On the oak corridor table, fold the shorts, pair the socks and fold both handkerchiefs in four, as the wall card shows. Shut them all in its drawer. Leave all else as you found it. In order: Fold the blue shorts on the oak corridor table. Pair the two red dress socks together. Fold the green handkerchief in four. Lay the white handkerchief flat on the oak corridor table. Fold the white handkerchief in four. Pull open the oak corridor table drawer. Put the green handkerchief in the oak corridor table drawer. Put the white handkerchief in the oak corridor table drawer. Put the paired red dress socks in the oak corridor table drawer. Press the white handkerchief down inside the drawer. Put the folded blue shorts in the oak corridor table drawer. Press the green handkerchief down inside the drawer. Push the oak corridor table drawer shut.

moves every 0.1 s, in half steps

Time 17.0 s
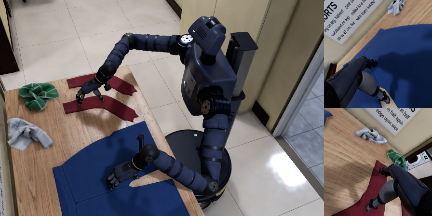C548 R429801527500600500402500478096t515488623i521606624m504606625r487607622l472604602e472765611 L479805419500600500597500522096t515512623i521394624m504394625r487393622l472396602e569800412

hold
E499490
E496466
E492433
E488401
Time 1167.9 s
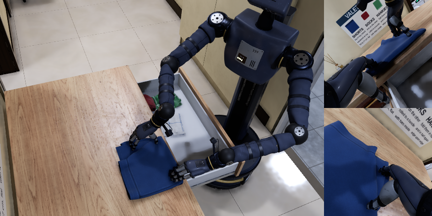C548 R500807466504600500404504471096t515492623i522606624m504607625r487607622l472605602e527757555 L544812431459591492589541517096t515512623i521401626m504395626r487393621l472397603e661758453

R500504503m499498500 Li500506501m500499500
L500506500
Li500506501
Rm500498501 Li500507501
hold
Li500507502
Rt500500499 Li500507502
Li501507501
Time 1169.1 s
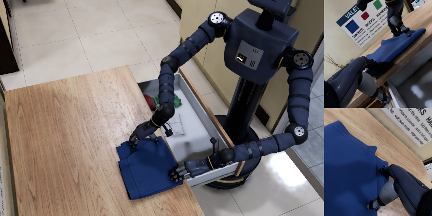C548 R500807467504600501404504471096t515492623i522606624m504606625r487607622l472605602e527758555 L544812431459591492589542517096t515512623i521402626m504394626r487393621l472397603e660758453

hold
Rt500500499 Li500505501
hold
hold
Li501504501
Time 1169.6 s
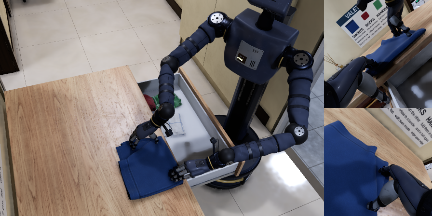C548 R500807467504600501404504471096t516492623i522606624m504606625r487607622l472605602e527758555 L544812431459591492589542517096t515512623i521402626m504394626r487393621l472397603e661758453

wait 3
Li500504501
Li500503500
Rt500500501
hold
Rm499498500
Li500505502
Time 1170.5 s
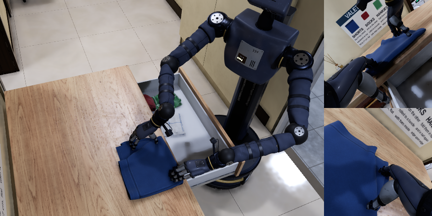C548 R500807467504600501404504471096t516492624i522606624m504606625r487607622l472605602e527758555 L544812431459591492589541517096t515512623i521401626m504394625r487393621l472397603e661758453

Li500506502
hold
Rm500498500 Li501504501
hold
Li501503500
Li501502500
R500504500502500499500
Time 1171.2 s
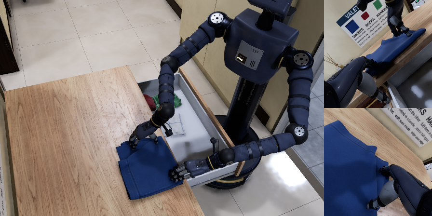C548 R500807467504600501404504471096t516492624i522606624m504606625r487607622l472605602e527758555 L544812431459591492589542517096t515512623i521401626m504394625r487393621l472397603e661758453

Rm499498501
L500504500
Li500503501
hold
Li500504501
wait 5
Rm500499501
hold
hold
hold
hold
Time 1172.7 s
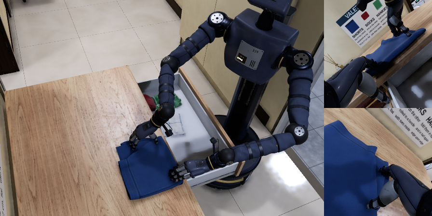C548 R500807467504600501404504471096t516492624i522606624m504606626r487607622l472605602e527757555 L544812431459591492589541517096t515512623i521401626m504394625r487393621l472397603e661758453

R500504507 L499506506500500500500
R501504514 L500506513
R501504522 L500506520500500503500i501504501
R502504529m499498500 L502506526499500506500
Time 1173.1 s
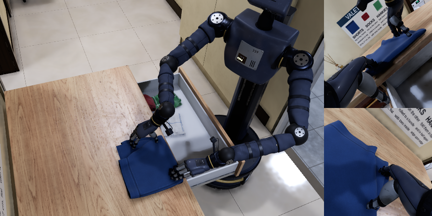C548 R500807469504600501404504471096t516492624i522606624m505607626r487607622l472605602e526758557 L544812433458590492589543517096t515512623i520401626m504394625r487393621l472397603e662760454

R502504529 L503508528499500506500
R503504528 L502508526498502504500
R505504526 L502508523498502504500
R505504526 L504510525499500506500
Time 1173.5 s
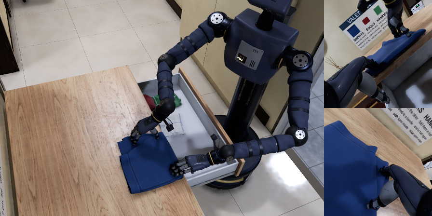C548 R501807474504600501404504471096t516492624i522606624m504606625r487607622l472605602e523760563 L545813438453588491587548516096t515512623i521401626m504394625r487393621l472397603e665767457

R506504528 L505510526499500508500
R508504527 L505510524499500508500
R508504527m499498500 L505510524497500510500
R509504526t499500499 L505510524497500510500
